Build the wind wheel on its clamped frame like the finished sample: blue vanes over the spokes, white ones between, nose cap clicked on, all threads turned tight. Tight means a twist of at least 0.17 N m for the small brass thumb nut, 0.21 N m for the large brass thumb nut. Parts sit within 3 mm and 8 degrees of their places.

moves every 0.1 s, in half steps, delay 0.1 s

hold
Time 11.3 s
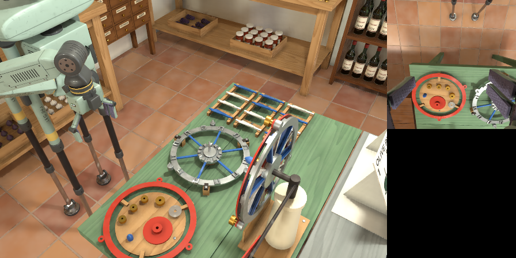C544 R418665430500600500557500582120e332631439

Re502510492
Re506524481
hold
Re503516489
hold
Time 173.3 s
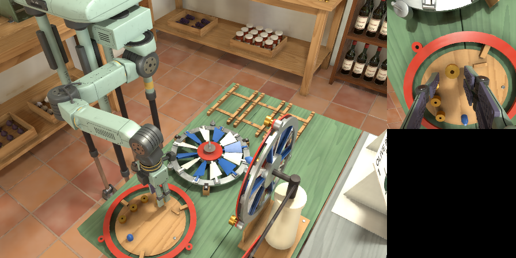C544 R462712400500600500567500426046e390658454

R502494499500494500500
R502488499500486500500
R503486501500478500500
R503490501498476501500
R503500501498480501500
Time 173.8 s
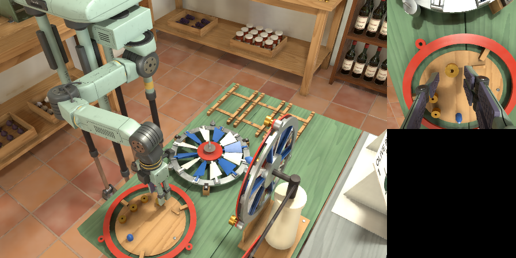C544 R462710400500600500575500434046e390657454

R502508499500488500500
R500512500
R500510500
R500508500
hold
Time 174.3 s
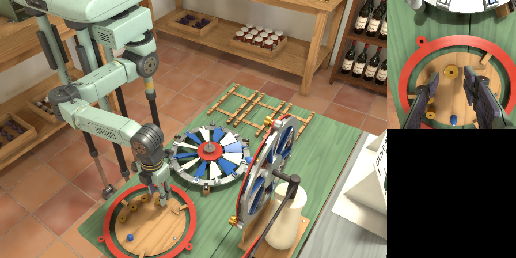C544 R463712400500600500580500440046e390658454

hold
hold
R500508500
R500518500
R500528500
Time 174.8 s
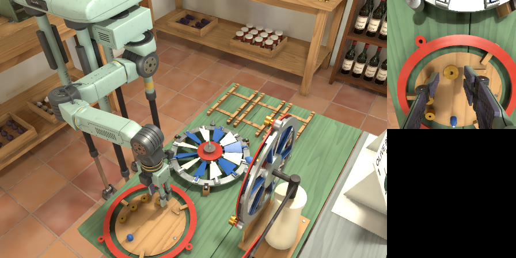C544 R463714400500600500580500440046e390659454

R500528500
R500524500
R500518500
R500512500
R500506500500500500474
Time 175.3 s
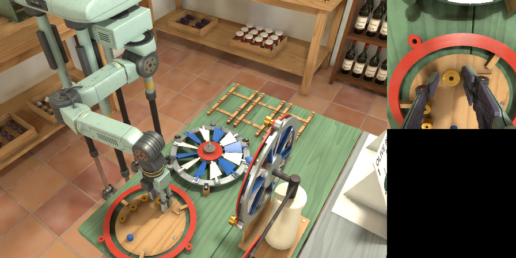C544 R463719400500600500580500440046e390661454

hold
hold
hold
hold
hold
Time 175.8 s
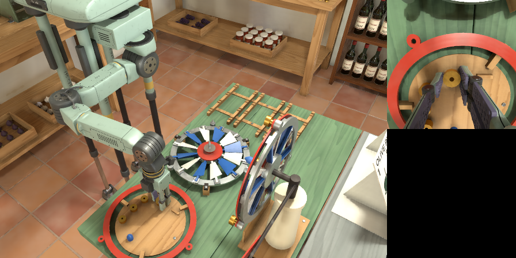C544 R463719400500600500580500440031e390662454

R501498502
R501490502500498500500
R503476505500494500500
R517450518500478500500
R533426537500458500500
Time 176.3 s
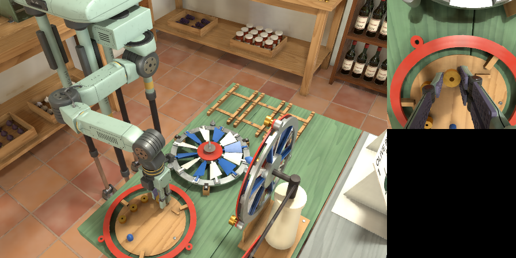C544 R464715402500600500583500445030e390659454

R554412559501430502500
R571410578501408502500
R577412586501396502500e537440489
R582414590500392500500e546436489
R583420592502390499500
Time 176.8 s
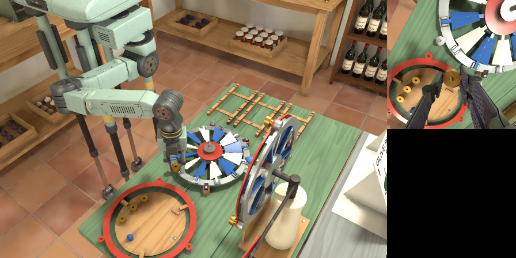C544 R481692421500600499598500520030e398646452

R583438592503390501500e557474479
R583474592503390501500e560470481
R578514587501396502500e560492477
R566544573500412500500e554522474
R551556554502432499500e543536475
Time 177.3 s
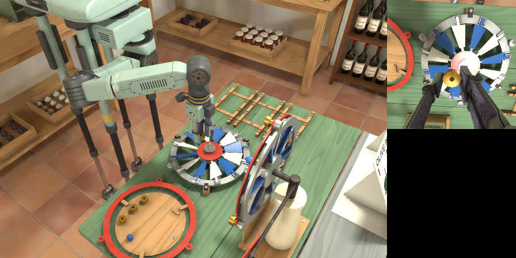C544 R501688443499600499543501590030e413643446

R530544531502460499500
R516526517502480499500
R505510504
hold
hold
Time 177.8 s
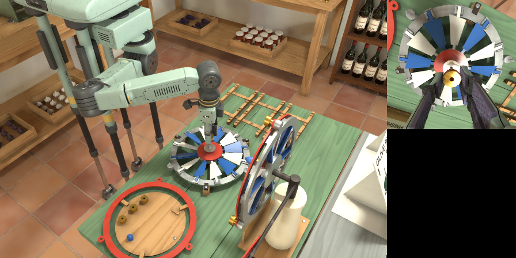C544 R505695447500600500525500597030e416647444

hold
R500504500
R500508500
R500510500
R499510498
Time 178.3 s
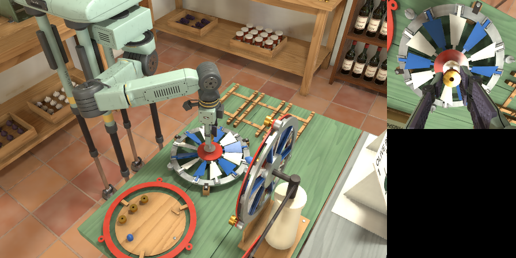C544 R505696447500600500525500597030e416647444

R500510500
R500510500
R500518500
R500528500
R500528500
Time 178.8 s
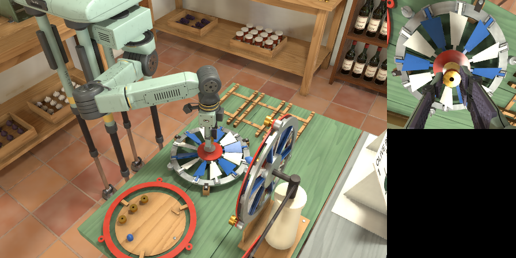C544 R505700447500600500525500597030e416649443

R500522500
R500514500
R500510500
hold
hold
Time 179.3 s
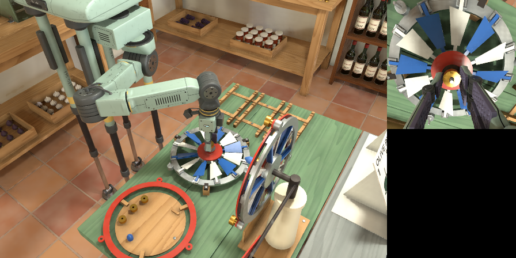C544 R506704447500600500525500597030e416651443

R498502501500534500500
R498502501500572500500
R498502501500602500500
R498502501500616500500
R498502501500626500500
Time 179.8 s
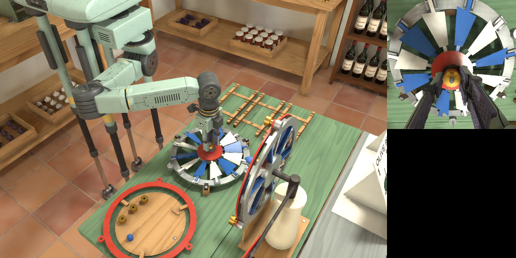C544 R505704447500600500578500562030e415647444

R499502503500626500500
R499502503500628500500
R499502503500626500500
R499502503500628500500e498470510
R499502503499626498500e497492504
